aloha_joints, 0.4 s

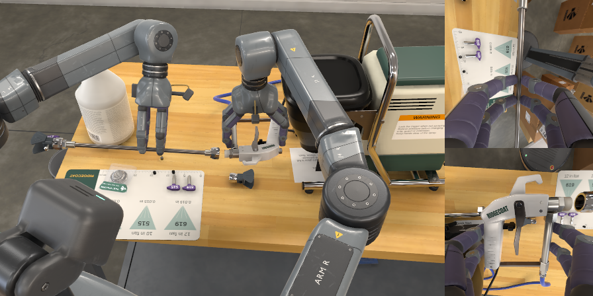R joints 96 13 -92 52 -87 94 105, 730 3 219, 2 -3 -100, -40 92 -4, 115, tips 22 -68 177, 22 67 176, -22 69 176, -22 -76 176. L joints 95 46 -92 75 -68 114 -122, 568 215 250, -48 -9 -88, -78 -41 47, 3, tips 22 11 175, 22 -11 175, -22 -11 174, -22 11 175. Torso joints 765. Camera -63 -275 1090, 61 29 -74, 40 -91 -2
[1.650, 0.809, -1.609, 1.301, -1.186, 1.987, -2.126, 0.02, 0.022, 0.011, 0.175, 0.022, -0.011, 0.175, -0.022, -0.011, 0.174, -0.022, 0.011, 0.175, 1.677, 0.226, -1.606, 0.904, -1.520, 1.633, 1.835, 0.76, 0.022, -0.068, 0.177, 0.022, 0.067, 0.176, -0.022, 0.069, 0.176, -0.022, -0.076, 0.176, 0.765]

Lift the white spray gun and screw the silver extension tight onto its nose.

[1.683, 0.797, -1.654, 1.294, -1.163, 1.978, -2.126, 0.00, 0.022, -0.018, 0.158, 0.023, 0.030, 0.150, -0.021, 0.032, 0.142, -0.021, -0.029, 0.149, 1.682, 0.228, -1.604, 0.907, -1.519, 1.639, 1.839, 0.66, 0.022, -0.035, 0.176, 0.022, 0.014, 0.170, -0.022, 0.015, 0.171, -0.022, -0.014, 0.171, 0.763]
